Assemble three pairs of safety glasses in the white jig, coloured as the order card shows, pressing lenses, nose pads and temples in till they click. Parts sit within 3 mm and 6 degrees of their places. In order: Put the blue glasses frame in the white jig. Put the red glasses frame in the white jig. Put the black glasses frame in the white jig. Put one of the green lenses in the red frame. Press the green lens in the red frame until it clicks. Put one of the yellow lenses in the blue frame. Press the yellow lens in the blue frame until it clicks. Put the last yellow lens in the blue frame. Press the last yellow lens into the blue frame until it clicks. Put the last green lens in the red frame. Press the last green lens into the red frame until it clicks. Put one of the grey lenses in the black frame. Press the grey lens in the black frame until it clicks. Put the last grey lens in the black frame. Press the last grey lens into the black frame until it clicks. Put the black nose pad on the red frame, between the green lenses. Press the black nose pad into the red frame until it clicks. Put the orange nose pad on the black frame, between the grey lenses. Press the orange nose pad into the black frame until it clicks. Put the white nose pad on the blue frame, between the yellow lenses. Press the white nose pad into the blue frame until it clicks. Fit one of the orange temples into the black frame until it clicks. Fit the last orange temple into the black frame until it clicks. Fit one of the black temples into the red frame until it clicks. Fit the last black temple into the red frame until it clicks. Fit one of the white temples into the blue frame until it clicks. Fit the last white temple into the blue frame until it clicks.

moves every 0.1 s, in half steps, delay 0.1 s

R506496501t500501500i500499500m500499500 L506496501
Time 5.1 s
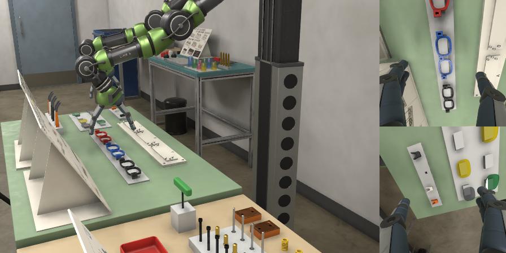C518 R397620742500600500403500475126t500425646i512574647m488574647e462535743 L429620602500600500597500525126t500575645i512426647m488426647e490532620

R504496499500496500500t500509500i500491500m500491500 L506498501502502503500
R503496498499490503500t500512500i500488500m500488500 L503498501506504505500
R504498495499482503500t500511500i500489500m500489500 L502502499513508513500
R504498492498470501500t500510499i500490499m500490499 L496500498521514520500
R504498488498458501500t500511500i500489500m500489500 L498502497528522530500
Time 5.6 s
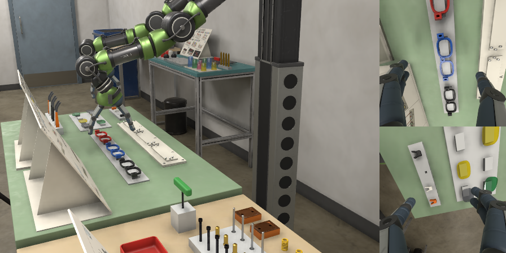C518 R396620742499600499406499466103t500439646i512559647m488559647e463537742 L428621602495600506598504521126t500575645i512426647m488426647e492535619

R503498483498446501500t500511500i500489500m500489500 L497498495533528538500
R506496477497436499500t500512500i500488500m500488500 L505494489534532547500
R506492469499430498500t500511500i500489500m500489500 L511484485535532554500
R510490462501428497500t500511500i500489500m500489500 L527472476530532562500
R511486456502426496500t500504500i500497500m500497500 L543458468524528566500
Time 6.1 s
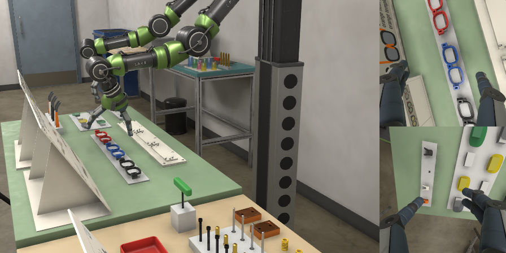C518 R397620736501600498430499428069t500457646i512542647m488542647e467541737 L428619600467588534594534504126t500575645i512426647m488426647e508549616

R515482448502426496500t500515498i500488499m500488499 L565442457514520570500
R518478441502426496500t500502500i500498500m500498500 L589426449504508570500
R522474434502426496500t500515497i500488498m500488498 L606414439495492564500
R527468426502426496500t500497500i500501500m500501500 L616408435491476554500
R531464418502426496500 L618406431488462542500
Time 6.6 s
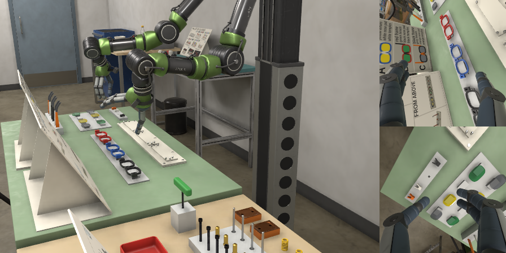C518 R400616725504600500472502404047t500469644i512533646m488533646e474547732 L442605590435565539571571500126t500575645i512426647m488426647e532563619

R535460410501426497500t500493501i500505501m500505501 L615408428488452532500
R541456404501426497500 L614412422488444525500
R545450399499426498500 L611416419489438520500
R550448393497426499500 L614422415490434514500
R555444389494426499500 L613424413492432510500
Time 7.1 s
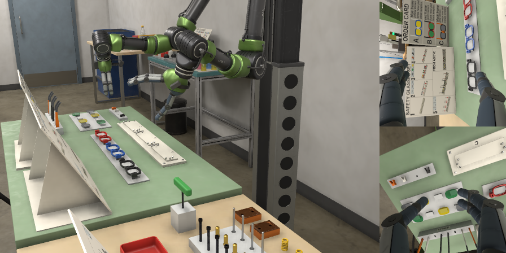C518 R408606703505600504531502405057t500462645i512537647m488537647e488555723 L468585571413550501550585517126t500575645i512426647m488426647e557571633

R561444388494426499500 L615430414493430507500
R563442387494426499500 L617434412493430507500
R564442385494426499500 L620440413492432506500
R563440384494426499500 L624442415492432503500
R566442384494426499500 L626446418492434503500
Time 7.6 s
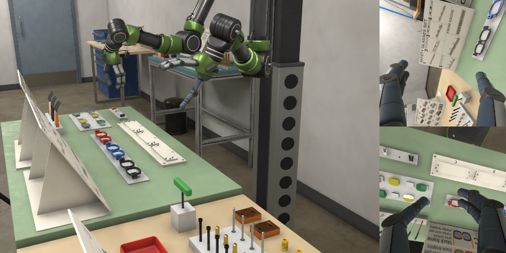C518 R421594678504600503576499435057t500462645i512537647m488537647e498558718 L493571552422545457533589533126t500575645i512426647m488426647e562571639

R565442383493426500500 L630448421492434503500
R567442381494426502500 L633450425491436501500
R567442381494426502500 L635452429490436500500
R565442383497428502500 L640454435490438500500
R563446387497430502500 L641454440490440500500
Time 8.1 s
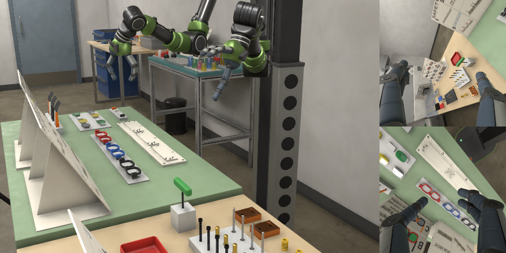C518 R435582653502600502599498484057t500462645i512537647m488537647e504557710 L521561535449540424515591538126t500575645i512426647m488426647e563571640

R556450398497438502500 L645456446491442497500
R549458413497446502500 L647456452491442497500
R538466432497458502500 L647456460489444495500
R528474452497470502500 L644456466489446495500
R518484473498482501500 L633460474491452494500
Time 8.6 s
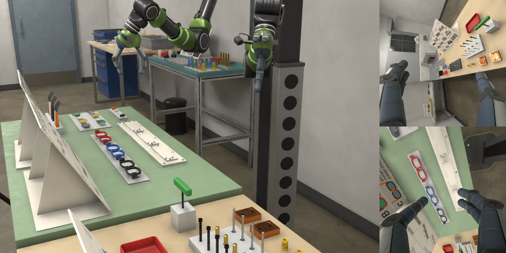C518 R444574634500600501598500521057t500462645i512537647m488537647e505554703 L552551524484535408502594535126t500575645i512426647m488426647e563571636

R509492489 L616466481491458494500
L590474489494468495500
R501498502 L566480494495476496500
L540486499
L522492500499492498500
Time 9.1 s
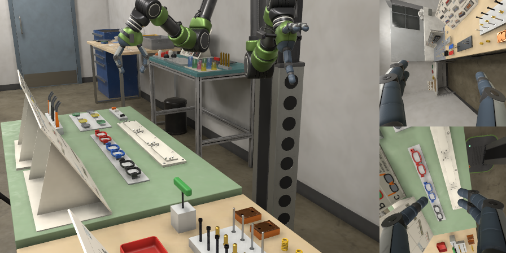C518 R445573633500600501597500525057t500462645i512537647m488537647e506554702 L570546522505531405498595531126t500575645i512426647m488426647e563571632

hold
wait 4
R502498503
R503498505 L503496505
hold
R503498505
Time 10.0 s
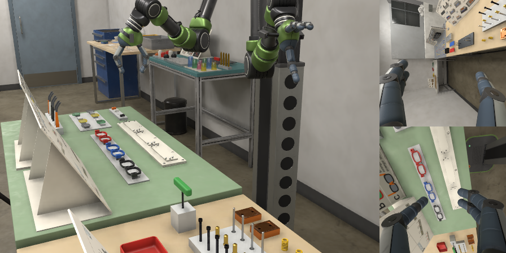C518 R445573633500600500597500525057t500462645i512537647m488537647e506554702 L572546521507531405498595531126t500575645i512426647m488426647e564571632

hold
hold
L501498504
B504499503
B514496512
B528492524
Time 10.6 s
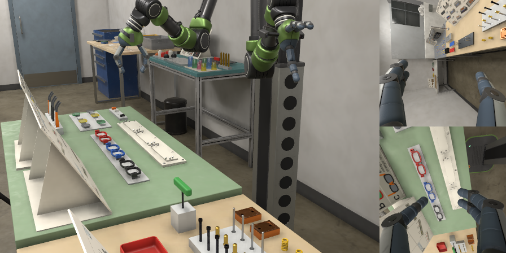C518 R446572632500600500597500526057t500462645i512537647m488537647e503554702 L572546522508531405497595531126t500575645i512426647m488426647e562571632

B540488533
R485504503499500498500 B547486538
B548486540
R496500501 B544488537
B535490530
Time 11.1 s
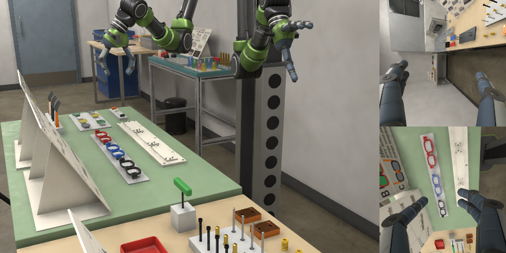C518 R430573617500600500593500538057t500462645i512537647m488537647e479554693 L570545524520531407494595530126t500575645i512426647m488426647e547571631

B522494520
B509498508
hold
L509498506
hold
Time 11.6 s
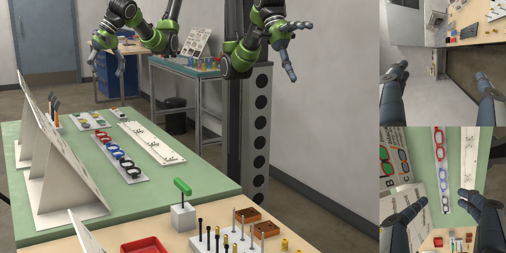C518 R428572610500600500591500542057t500462645i512537647m488537647e474554690 L573546524524531408492595530126t500575645i512426647m488426647e544571631

hold
hold
hold
hold
hold
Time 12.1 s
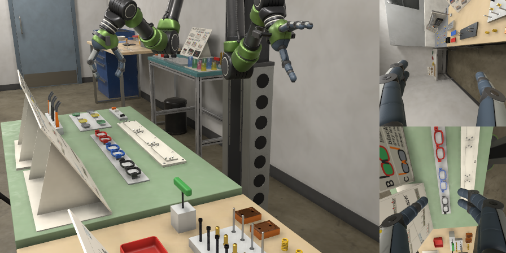C518 R426573610500600500591500542057t500462645i512537647m488537647e473554690 L571546524524531408492595530126t500575645i512426647m488426647e543571631

hold
hold
hold
hold
R499500503
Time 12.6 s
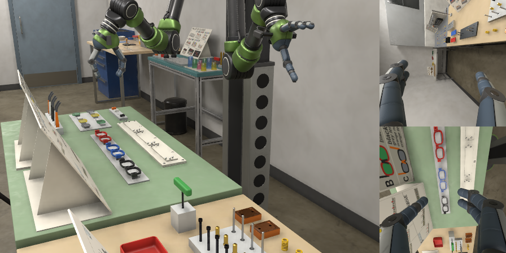C518 R427572610500600500591500542057t500462645i512537647m488537647e474554690 L572546524524531408492595530126t500575645i512426647m488426647e543571631

R502504503e500506500 L502504503e500506500
R502514503e500516500 L503514505e500516500
R502528503e499530498 L503528505e502530499
R502542503e499542498 L502542503e500544500
R502554503e500550500 L501554502e499550503
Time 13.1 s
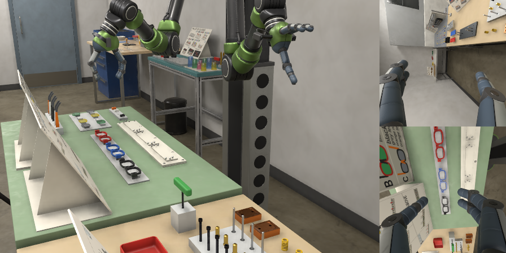C518 R427576610500600500591500542057t500462645i512537647m488537647e474558690 L572549524524531408492595530126t500575645i512426647m488426647e543575631

R499562503e501554502 L499562503e497554507
R499562503e501556502 L499562503e497554507
R501558504e500554500 L501558504e499554503
R502554503e500554500 L502552503e500554500
R502552503e500552500 L502552503e500554500
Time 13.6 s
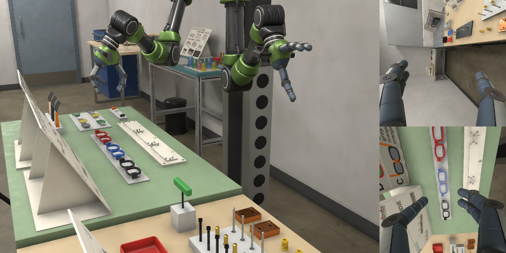C518 R427589610500600500591500542057t500462645i512537647m488537647e474570690 L572562524524531408492595530126t500575645i512426647m488426647e543586632

R502550503e499552498 L502550503e501552497
R502550503e499552498 L502550503e501552497
R502548503e499552498 L501548504e501552497
R501550502e499552498 L501550504e501552497
R499552503e499552498 L499550503e501554497
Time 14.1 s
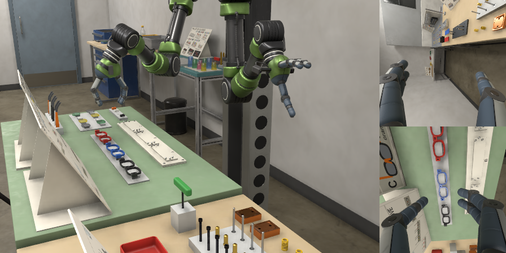C518 R427599610500600500591500542057t500462645i512537647m488537647e474579690 L572572524524531408492595530126t500575645i512426647m488426647e543595632

R499552503e499552498 L501552502e501554497
R501550504e499552498 L501550502e501554497
R502550503e499552498 L502552503e500554500
R502550503e499552498 L502550503e500554500
R501552502e499552498 L502550503e500554500
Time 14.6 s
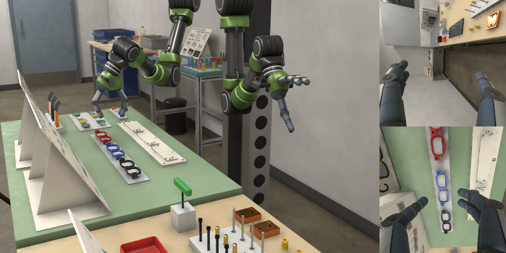C518 R427611610500600500591500542057t500462645i512537647m488537647e474592690 L572584524524531408492595530126t500575645i512426647m488426647e543609632

R501552502e499552498 L501550504e501552497
R501548502e499552498 L499548503e501554494
R501540504e497550495 L499540503e502554489
R501528504e498538497 L501528502e502542489
L502514503e502524492
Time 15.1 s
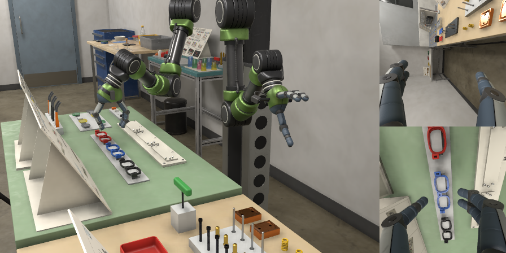C518 R427621611500600500591500542057t500462645i512537647m488537647e474603690 L572594524524531408492595530126t500575645i512426647m488426647e543620631

R501506502
hold
hold
hold
hold
L501500502
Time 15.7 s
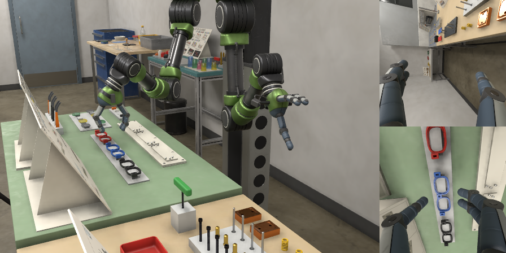C518 R427623610500600500591500542057t500462645i512537647m488537647e474604690 L572595524524531408492595530126t500575645i512426647m488426647e543621631

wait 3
R499510503t500503500i500498500m500498500
R499524503t500510499i500492499m500492499
R498548501t500504500i500497500m500497500
R498562501t500499500
R498560501i500502500m500502500
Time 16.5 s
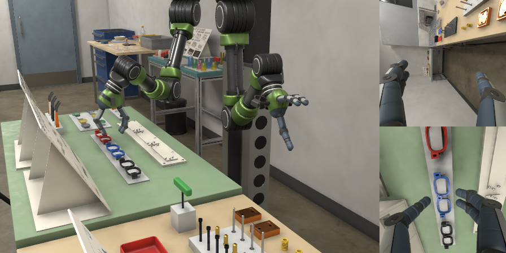C518 R427626610500600500591500542046t500469645i512532646m488532646e474605691 L572596524524531408492595530126t500575645i512426647m488426647e543621631

R499548503
hold
R502514503
hold
hold
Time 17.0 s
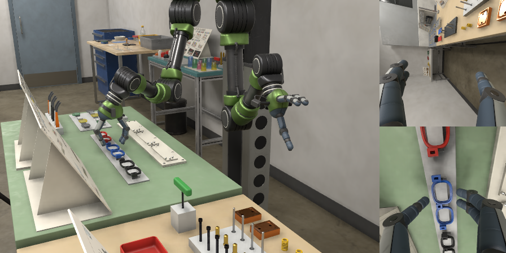C518 R427636610500600500591500542052t500465645i512534646m488534646e475607693 L572596524524531408492595530126t500575645i512426647m488426647e543621631

hold
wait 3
R499506506500498500500t500497500i500503500m500503500
R496516508
R494524509
R497524507
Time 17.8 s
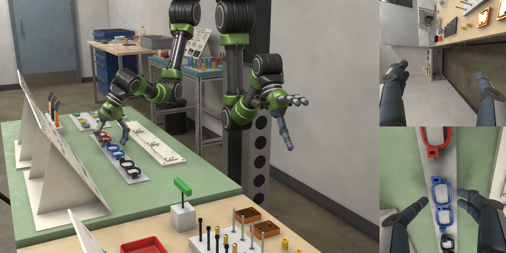C518 R426638611500600500590500543057t500463645i512536646m488536646e475607694 L572596524524531408492595530126t500575645i512426647m488426647e543621631

R499518506
hold
hold
Rt500504500i500496500m500496500
Rt500505500i500495500m500495500
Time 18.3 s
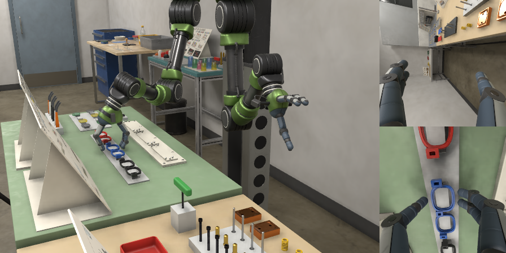C518 R426640611500600500590500543056t500463645i512536646m488536646e475608695 L572596524524531408492595530126t500575645i512426647m488426647e543621631

hold
Rt500505500i500495500m500495500
Rt500504500i500495500m500495500
Rt500504500i500495500m500495500
Rt500504500i500495500m500495500
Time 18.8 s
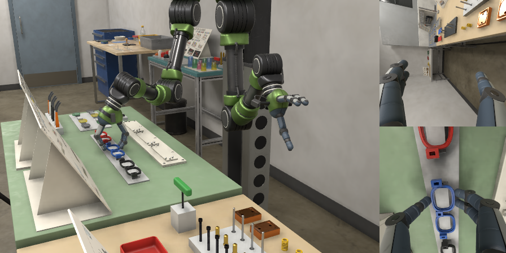C518 R426640611500600500590500543043t500469645i512529647m488529647e475608695 L572596524524531408492595530126t500575645i512426647m488426647e543621631

Rt500501500i500499500m500499500
Rt500504499i500498499m500498499
Rt500508498i500495499m500495499
Rt500509498i500494499m500494499
Ri500493499m500493499
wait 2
R504490502
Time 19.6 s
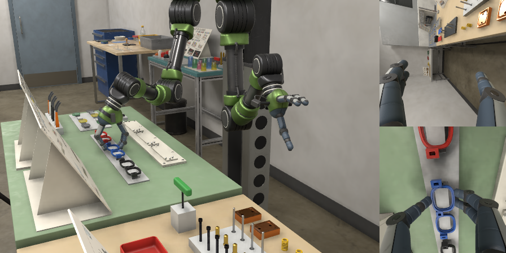C518 R426640611500600500590500543040t500471645i512528647m488529647e475608695 L572596524524531408492595530126t500575645i512426647m488426647e543621631

R508478502
R522462500
R540450499
R570446496
R596450495
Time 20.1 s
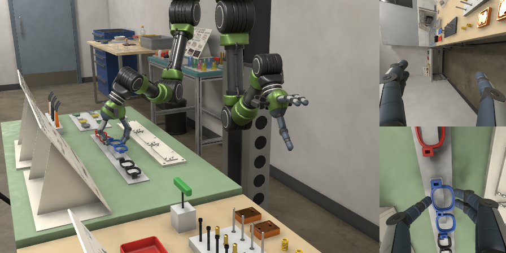C518 R432633611500600500590500543040t500471645i512528647m488529647e477608694 L572596524524531408492595530126t500575645i512426647m488426647e543621631

R615464494
R625476494
R628492492
R625506492
R612524493
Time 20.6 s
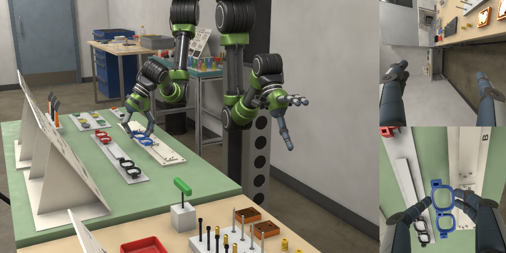C518 R457629609499600500590501543040t500471645i512528647m488529647e487609694 L572596524524531408492595530126t500575645i512426647m488426647e543621631

R591538495
R562540499
R537534501
R517522500
hold
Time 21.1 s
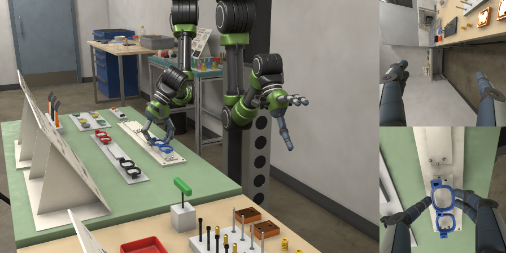C518 R470636608500600500590500543040t500471645i512528647m488529647e492610696 L572596524524531408492595530126t500575645i512426647m488426647e543621631

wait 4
R501498504
hold
hold
hold
R501502502499500498500
R501506502
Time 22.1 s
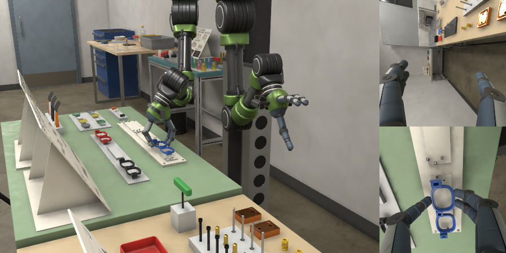C518 R470637608500600500590500543040t500471645i512528647m488529647e492611696 L572596524524531408492595530126t500575645i512426647m488426647e543621631

R501514502498502497500
R502516503
R501516504
R501512504
hold
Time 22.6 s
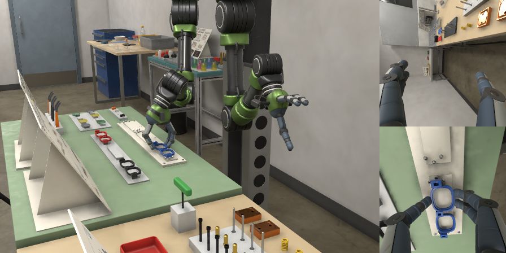C518 R470639608502600499591499542040t500471645i512528647m488529647e492611697 L572596524524531408492595530126t500575645i512426647m488426647e543621631

hold
hold
Rt500504499i500496499m500496499
Rt500499500i500499500m500499500
Rt500498500i500502500m500502500
Rt500497500i500503500m500503500
